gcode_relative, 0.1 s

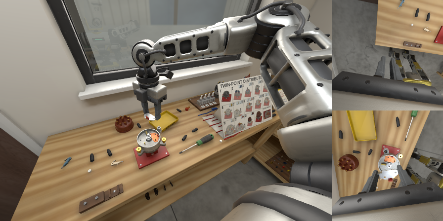R 438 -138 234, 0 0 -100, -90 -44 0, 52. L 330 300 290, 0 -1 -100, -9 -100 1, 14. Base. Head -27 38. Camera 117 -39 505, 71 -35 -61, -45 -89 0

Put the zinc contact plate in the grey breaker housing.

T1 G91 G1 X-1.6 Y6.6 Z-12.0 A-0.1 B0.1 C-4.3 S41.9
